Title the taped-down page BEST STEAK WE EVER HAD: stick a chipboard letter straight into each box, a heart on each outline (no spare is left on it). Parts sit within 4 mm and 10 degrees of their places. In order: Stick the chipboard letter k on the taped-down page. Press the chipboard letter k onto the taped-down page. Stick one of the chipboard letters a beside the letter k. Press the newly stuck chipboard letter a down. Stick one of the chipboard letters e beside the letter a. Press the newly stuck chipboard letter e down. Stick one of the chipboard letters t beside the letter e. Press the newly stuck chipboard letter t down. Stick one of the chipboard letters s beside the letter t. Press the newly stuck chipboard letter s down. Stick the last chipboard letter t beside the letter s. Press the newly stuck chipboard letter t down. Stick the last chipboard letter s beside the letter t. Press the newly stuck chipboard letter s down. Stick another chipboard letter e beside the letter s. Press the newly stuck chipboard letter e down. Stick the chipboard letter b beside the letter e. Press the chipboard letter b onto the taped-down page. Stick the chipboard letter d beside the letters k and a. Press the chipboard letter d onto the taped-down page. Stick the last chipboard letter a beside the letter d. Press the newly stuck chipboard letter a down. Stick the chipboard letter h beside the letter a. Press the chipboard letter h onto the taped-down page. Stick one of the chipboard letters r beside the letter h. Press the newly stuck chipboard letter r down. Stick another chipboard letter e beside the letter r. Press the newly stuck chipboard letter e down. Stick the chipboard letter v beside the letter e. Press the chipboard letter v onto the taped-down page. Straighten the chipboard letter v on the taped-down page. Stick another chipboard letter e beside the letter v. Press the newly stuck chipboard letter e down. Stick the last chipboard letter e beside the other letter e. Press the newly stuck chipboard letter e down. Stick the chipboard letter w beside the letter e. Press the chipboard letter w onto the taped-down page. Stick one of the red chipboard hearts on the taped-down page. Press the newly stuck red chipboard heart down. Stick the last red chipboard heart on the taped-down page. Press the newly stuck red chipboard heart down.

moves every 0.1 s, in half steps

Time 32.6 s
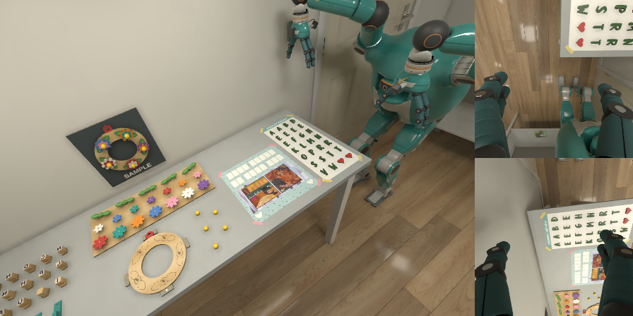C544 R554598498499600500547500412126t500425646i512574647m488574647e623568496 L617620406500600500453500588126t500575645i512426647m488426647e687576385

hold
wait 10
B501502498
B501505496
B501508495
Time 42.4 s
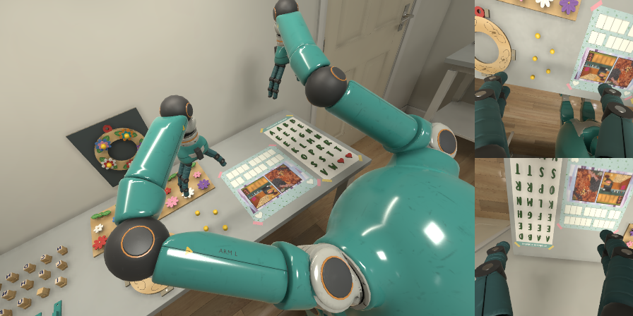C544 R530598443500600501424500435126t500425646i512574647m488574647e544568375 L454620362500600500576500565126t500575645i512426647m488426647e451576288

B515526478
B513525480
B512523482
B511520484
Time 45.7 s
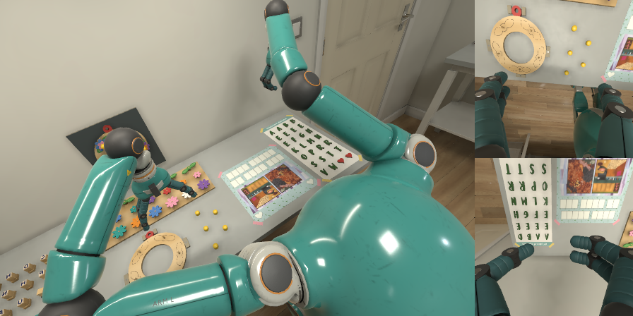C544 R524598444500600501418500443045t500466633i512528631m488528631e530569375 L434620335500600500583500556126t500575645i512426647m488426647e424589266

R500492500t500504500e495502502 L500492500e499496502
R501480498i500495498m500495498e490502507 L500480500e497488501
R501464498502500501500t500497500i500499500m500499500e490492507 L501468498502500501500e500476500
R501452498t500500497e496482509 L501454498e500466500
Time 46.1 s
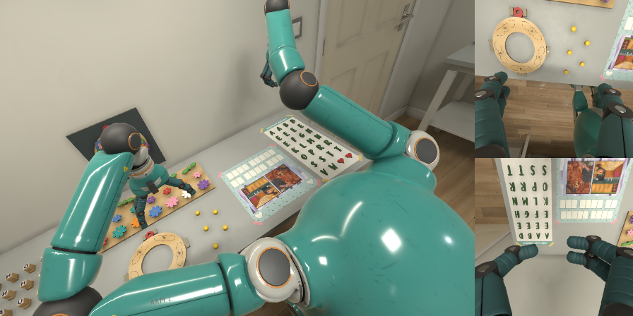C544 R524594444499600501418500443037t500470632i512524630m488524630e528568376 L434616335500600501583500556126t500575645i512426647m488426647e424586267

R502440496502500501500e505468509 L503442499e500458504
R503448499t500502499i500501500m500501500e508462506 L503448499e500462504
R503456499t500506499i500498499m500498499e508460502 L501456498500500500500e502462501
R501456498t500502500i500501500m500501500e509458500 L500460500502500501500e503460497
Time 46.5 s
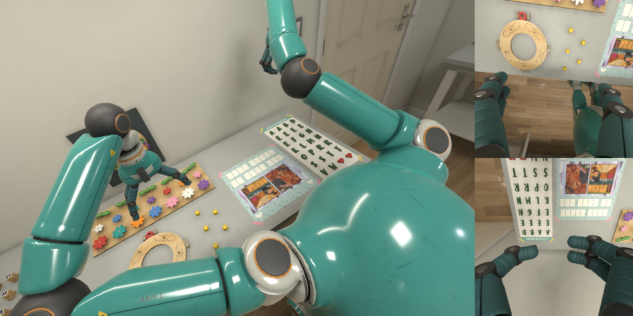C544 R525582443499600502418500443036t500472629i512525630m488525630e530560377 L434604334500600501583500556126t500575645i512426647m488426647e424578267

R501456498502500501500t500501500e510456498 L500458500e503458497
R501456498e512456499 L501456498e503456497
R501456498e513456500 L501456498e505456498
R502458501e518456499 L502460501e506456496
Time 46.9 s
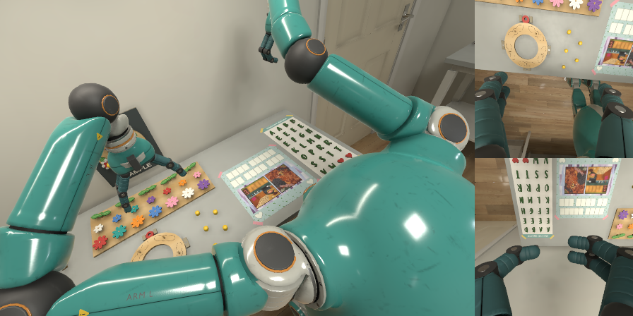C544 R525571443499600503418501443036t500473629i512526631m488526631e532550377 L434595334499600502583500556126t500575645i512426647m488426647e425568267

R502462501e520458500 L500462500e506460496
R500464500e523460502 L500462500e504466500
R497470503e526464505 L499466502e505470502
R495482506498500499500e532468508 L498480504498500499500e508472502
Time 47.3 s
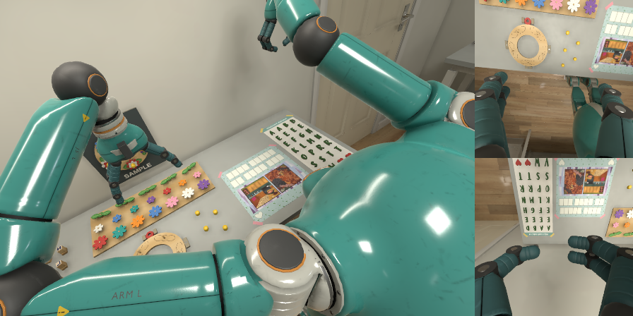C544 R525563443499600503418501443036t500473629i512526631m488526631e537542378 L434586334499600502583500556126t500575645i512426647m488426647e426561267

R496500509496500498500e527482512 L498496505496500498500e504488506
R496516509e512502512 L498510505496500498500e498508510
hold
hold
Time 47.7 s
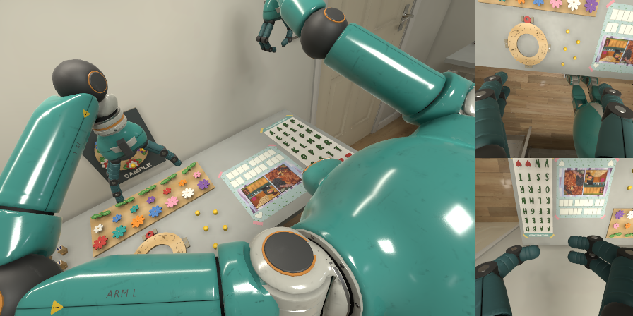C544 R524565445500600501418500443036t500473629i512526631m488526631e541540380 L434587335500600500583500556126t500575645i512426647m488426647e427560268

hold
L501494498
R501496498500500500500
R502496501
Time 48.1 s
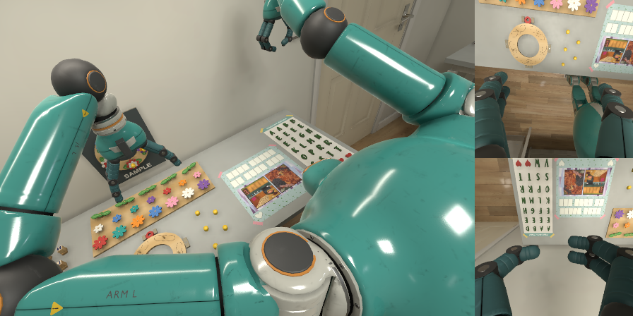C544 R524564444500600501418500443036t500473629i512526631m488526631e541540380 L434586335500600500583500556126t500575645i512426647m488426647e427560268

R504496502501500498500
R507494503503502497500
R510494507504502495500
R514494508504504495500
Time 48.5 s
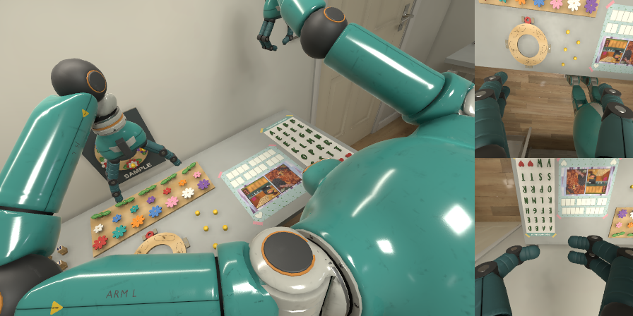C544 R526564445502600502417503444036t500473629i512526631m488526631e541540380 L434586335500600500583500556126t500575645i512426647m488426647e427560268

R517494512505504494500
R518492513506504492500e500508504
R520492514509506491500e497510507
R522492514509506489500e497510507
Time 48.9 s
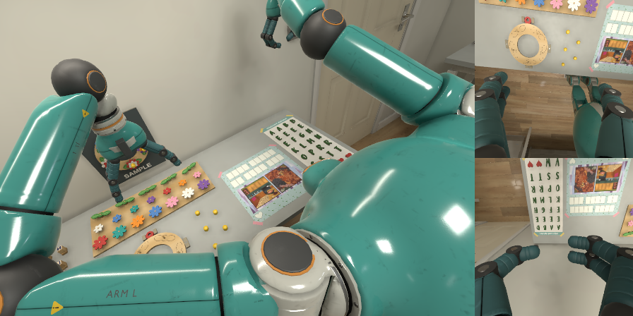C544 R530563448508599507416510447036t500473629i512526631m488526631e541542382 L434586335500600500583500556126t500575645i512426647m488426647e426560268

R524486515510506487500e501506507
R527488517511506485500e499510511
R529486518511508485500e500510509
R530484516512508483500e500510509
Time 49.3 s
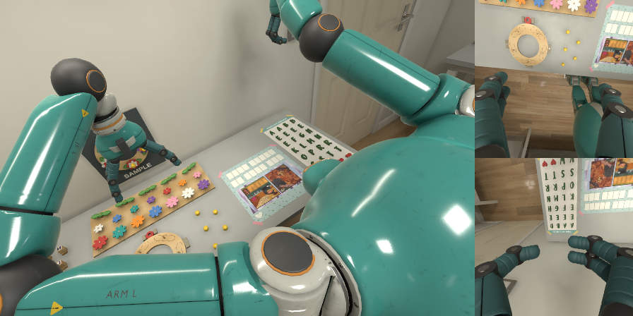C544 R535560452519597514415523453036t500473629i512526631m488526631e541543383 L434586335500600500583500556126t500575645i512426647m488426647e426560268

R532482517513508482500e501512512
R532480517514508480500e501512512
R534482518513510477500e500516513
R533478515515510476500e499516513
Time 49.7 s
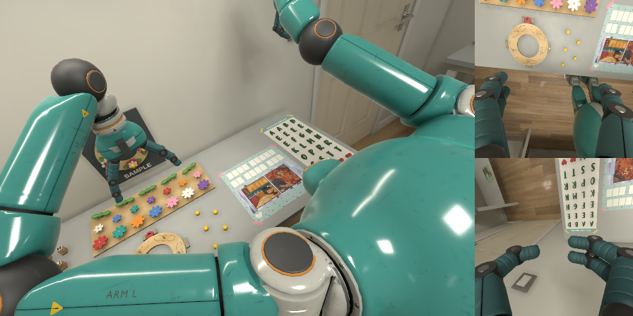C544 R543556456534592521417540462036t500473629i512526631m488526631e542546386 L434586335500600500583500556126t500575645i512426647m488426647e426560268

R532474512516510474500e499518511
R531468510517510473500e501516512
R530476511515512472500e500522515
R527472508516512470500e499520513
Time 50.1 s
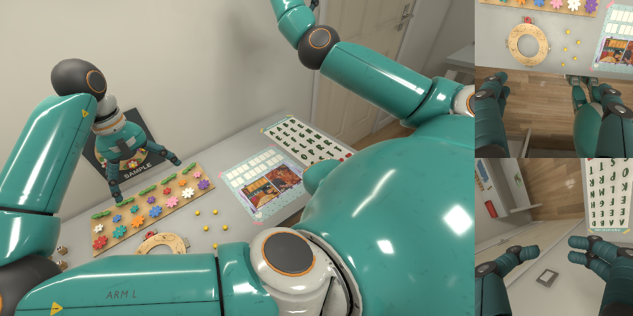C544 R550550459553580528424560474036t500473629i512526631m488526631e541550389 L434586335500600500583500556126t500575645i512426647m488426647e426560268

R523468506517512468500e501522512
R522462501518510466500e501522512
R519470502517510464500e500528513
R513468500517510464500e500528513
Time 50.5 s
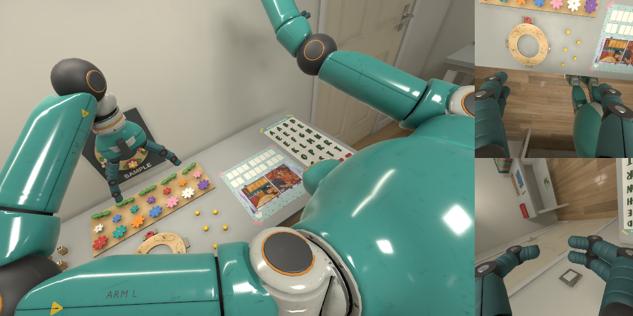C544 R556542460573560532440579489036t500473629i512526631m488526631e542555391 L434586335500600500583500556126t500575645i512426647m488426647e427560268

R510470498515510463500e500528513
R503470497515510463500e500530515
R500468496515510463500e504530515
R496474494513508462500e503536517
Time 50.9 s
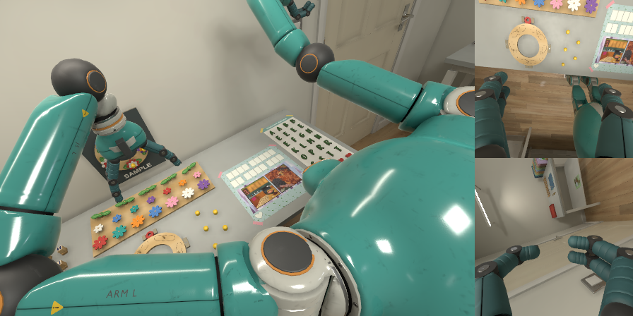C544 R557536459589533531464593503036t500473629i512526631m488526631e542562395 L434587335500600500583500556126t500575645i512426647m488426647e426560269

R493474492511506461500e505536513
R486480492509506460500e505540513
R479484493510506458500e506542516
R471488491508506458500e508544517
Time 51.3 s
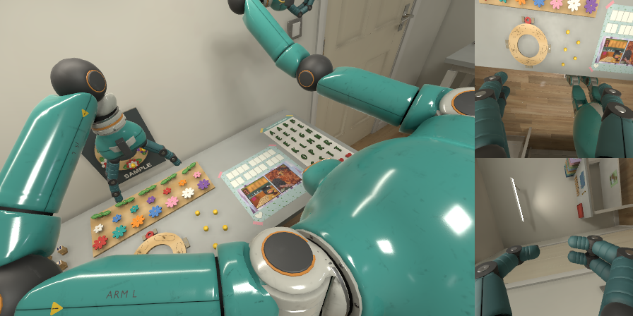C544 R554530458596503529493599512036t500473629i512526631m488526631e543570398 L434586335500600500583500556126t500575645i512426647m488426647e427560268

R467490490508506458500e509542515
R464496488507506457500e511544514
R461498484506506459500e513542515
R462498483505506460500e519540517
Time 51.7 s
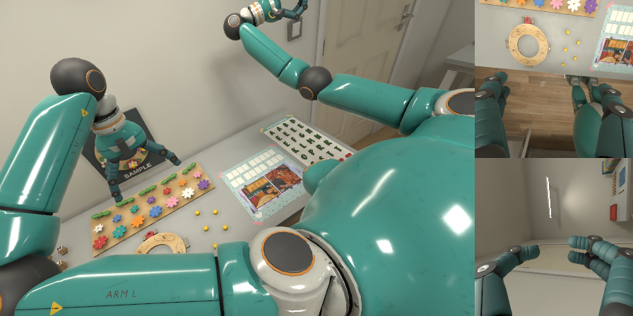C544 R547528455593472524525595517036t500473629i512526631m488526631e545579401 L434586335500600500583500556126t500575645i512426647m488426647e427560268

R468494483501508463500e523536522
R475490482500508467500e529528524
R480488482497510468500e535522529
R485482480496510470500e542516533
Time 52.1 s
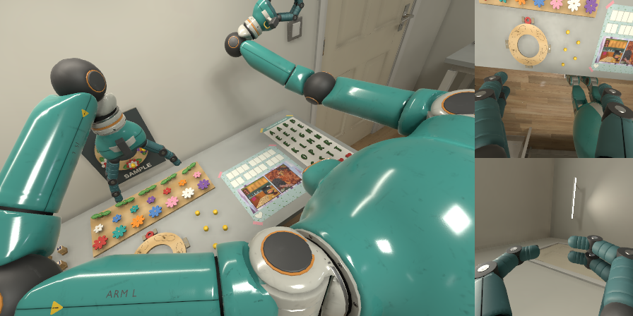C544 R540525451584449518549586514036t500473629i512526631m488526631e551586406 L434586335500600500583500556126t500575645i512426647m488426647e427560268

R486486483492510470500e547512532
R486490483488512468500e553506533
R483496484487514466500e559502534
R479504488488516459500e563500535
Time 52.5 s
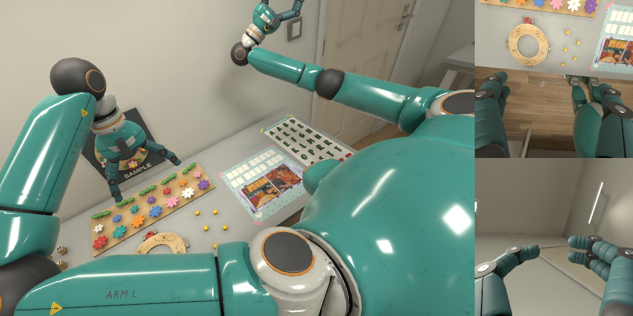C544 R537523447571431516569572503036t500473629i512526631m488526631e562587413 L434586335500600500583500556126t500575645i512426647m488426647e427560268

R474504486489520451500e572496535
R470494473501530441500e583486536
R465486456518538431500e592474533
R461480436538544427500
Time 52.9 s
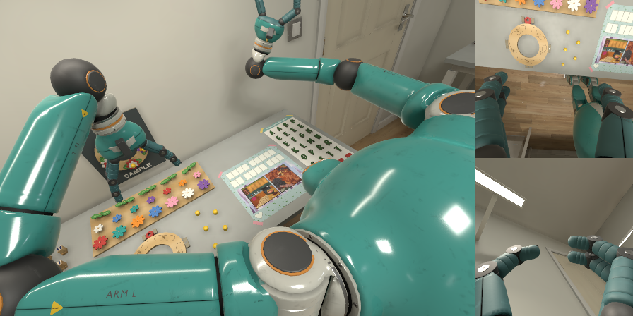C544 R529521440538408503592537485036t500473629i512526631m488526631e580585421 L434586335500600500583500556126t500575645i512426647m488426647e426560268

R456482418555548428500
R456500409565550431500
R459522411569548439500e591452504
R466542421572542449500e578458498
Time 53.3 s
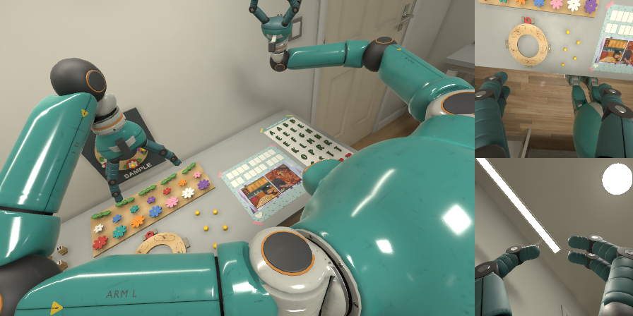C544 R519521421484411458591503459036t500473629i512526631m488526631e600575424 L434586335500600500583500556126t500575645i512426647m488426647e427560268

R473556433572534458500e564458494 L500500500
R485564442569524464500e552460491
R494564447565516468500e543462489
R502566452560508470500e534464489
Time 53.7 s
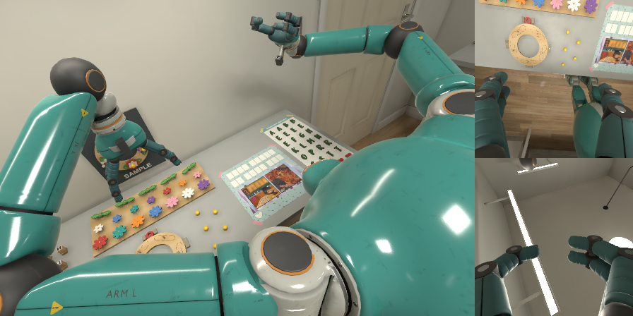C544 R515536408452449429582504442036t500473629i512526631m488526631e612567422 L434586335500600500583500556126t500575645i512426647m488426647e427560268

R509572460557500471500e525468489
R515572467553494471500e518472490
R520568472550490468500e513470491
R523570480548490467500e508474493
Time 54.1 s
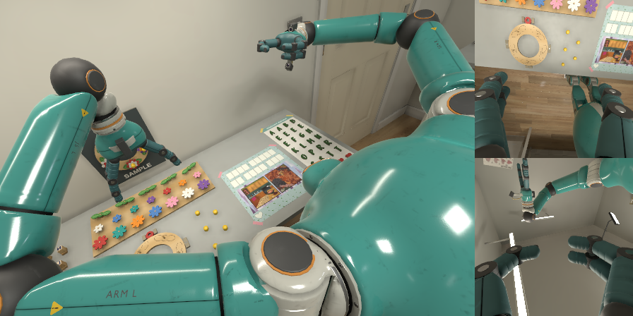C544 R517552400448491415584508447036t500473629i512526631m488526631e617560420 L434586335500600500583500556126t500575645i512426647m488426647e426560268

R525568489546492466500e506474492
R529564498544492465500e504474491
R532564508542494462500e502476492
R531560519542498462500e502478492
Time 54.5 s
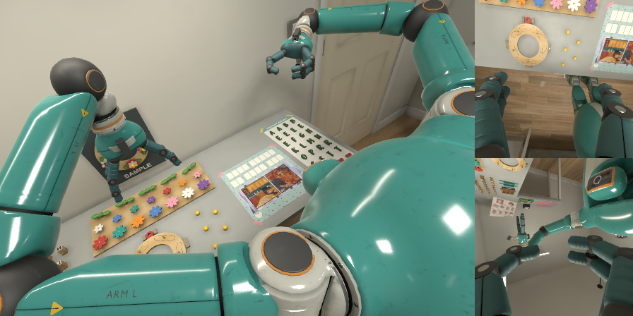C544 R524568399455532416588502453036t500473629i512526631m488526631e618555418 L434586335500600500583500556126t500575645i512426647m488426647e427560268

R531554528541500464500e502478492
R535548534538504465500e504478491
R535544538537506466500e503482493
R536534543536508468500e504480491
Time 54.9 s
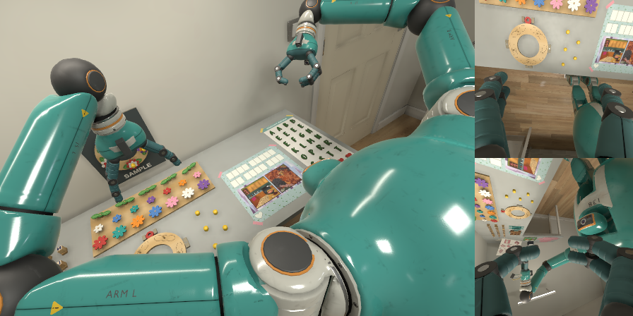C544 R531579407466565432586493450036t500473629i512526631m488526631e619551417 L434586335500600500583500556126t500575645i512426647m488426647e427560268

R534530546534510469500e503484493
R536524547533512471500
R535520549532512473500
R533510548530512477500
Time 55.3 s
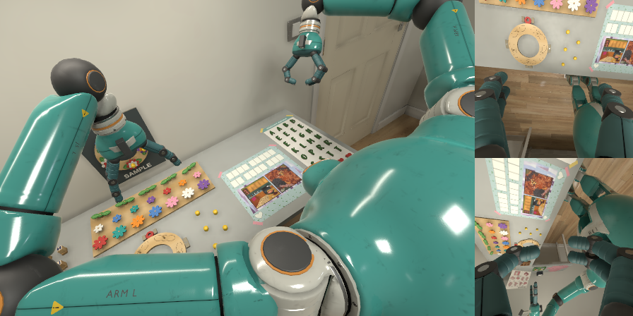C544 R539585418477585453579489440036t500473629i512526631m488526631e620547415 L434586335500600500583500556126t500575645i512426647m488426647e426560268

R532508545528514478500
R530504545527514479500
R529500542526514481500
R527498541523514484500e504494495
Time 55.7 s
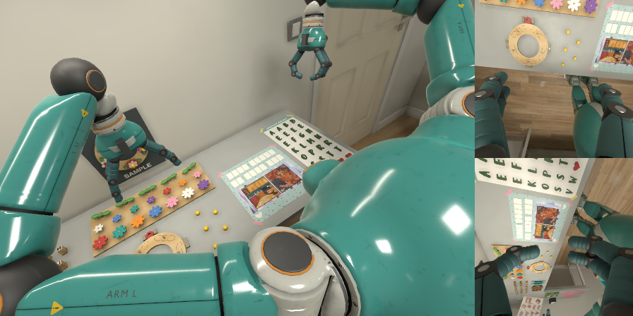C544 R546587428486595473571490430036t500473629i512526631m488526631e621544413 L434586335500600500583500556126t500575645i512426647m488426647e426560268

R527496537522514486500e503496497
R524494533519512487500e504494495
R522494530518510489500e501496498
R518494528516510490500
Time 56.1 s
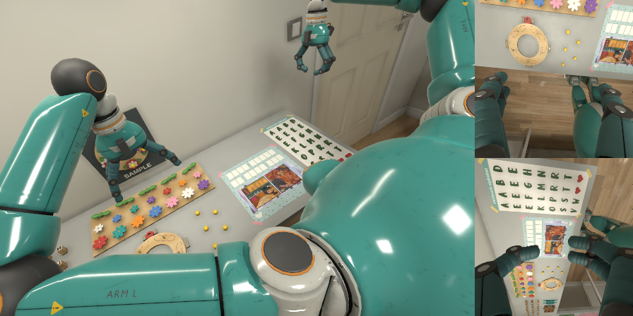C544 R551586436494599489563495422036t500473629i512526631m488526631e621544413 L434586335500600500583500556126t500575645i512426647m488426647e426560268

R516492523513510491500
R514494517511508494500
R513494515511506496500
R509496513508504497500
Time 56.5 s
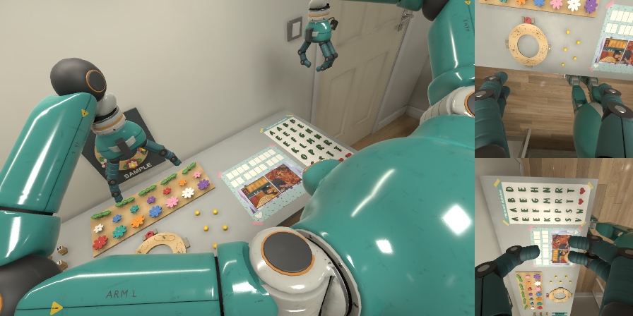C544 R555584441498600498558499418036t500473629i512526631m488526631e622543412 L434586335500600500583500556126t500575645i512426647m488426647e427560268

R505496509504504495500
R503498503
hold
hold
hold
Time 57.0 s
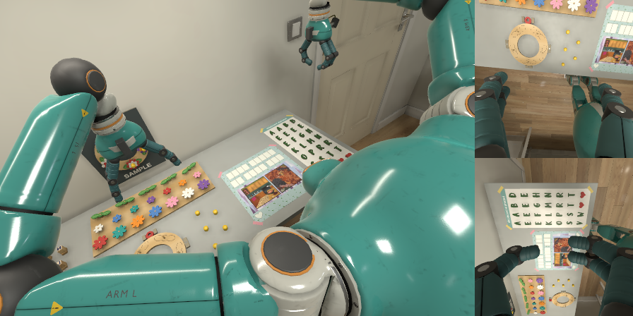C544 R556584442500600500556499417036t500473629i512526631m488526631e622542412 L434586335500600500583500556126t500575645i512426647m488426647e427560268

R499508502e499510506 L499506502498500499500
R496524505498500499500e498534519 L498522504497500497500e491526511
R495542506e496562533 L498540505e483548514
R496550505498500499500e500576538 L496550505498500499500e482552510
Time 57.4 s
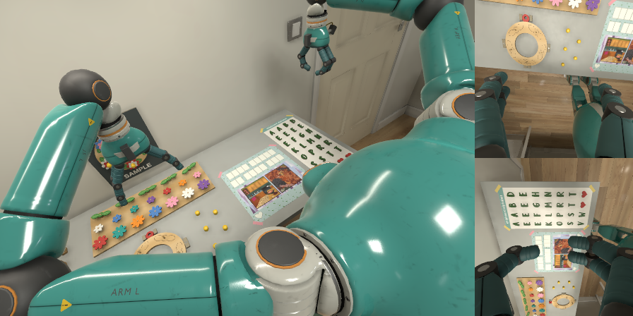C544 R555591443501600498556498417036t500473629i512526631m488526631e621549416 L433593336502600498583499556126t500575645i512426647m488426647e425565270

R502558501e501584536 L497556501e485550504
R503542499500500500500e503576528 L501542498e490542498
R503540497e499574526 L502540496e492546498
R501534498e497566521 L501534498e493542501
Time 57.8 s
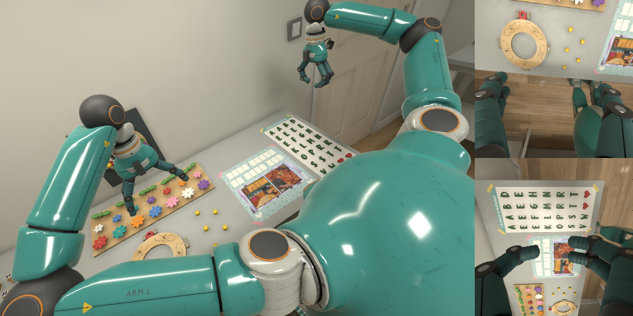C544 R555602443501600498556497417036t500473629i512526631m488526631e622567423 L433603336501600498583500556126t500575645i512426647m488426647e422576270

R499534497502500501500e499560517 L501536498e496538500
R501534498e497560516 L501536498e496536498
R501532498e496556514 L501532498e498534499
R501532498e494554513 L501532498502500501500e498538499
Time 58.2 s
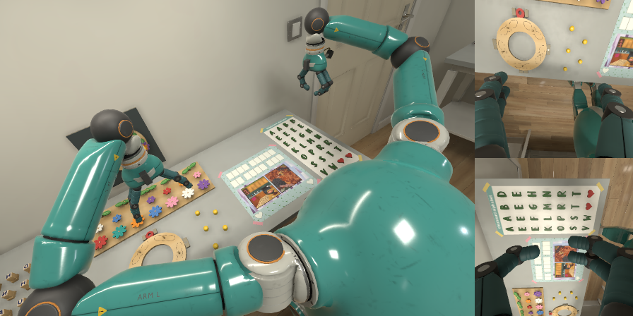C544 R555609442501600498556498417036t500473629i512526631m488526631e621579426 L433611335501600498583500556126t500575645i512426647m488426647e421584270

R501536498e498554510 L501538498e498542499
R501536498502500501500e501548507 L501538498e498542499
R501536498e502544505 L501536498502500501500e497542501
R501526498e500536504 L501528498e497538501
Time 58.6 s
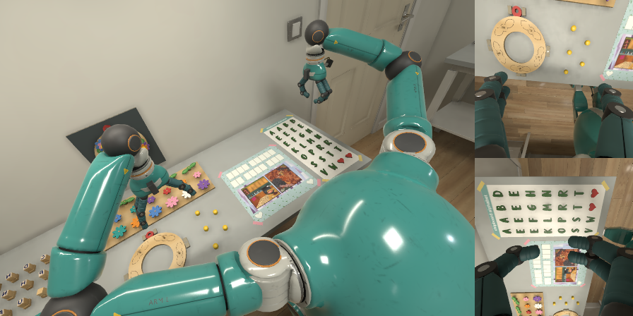C544 R556617442500600499556499417036t500473629i512526631m488526631e621590428 L434619335501600500583500556126t500575645i512426647m488426647e421593270

R501516498502498501500e497528503 L501518498e498530505
R501504498e500512500 L501504498
R500500500500500500500
hold
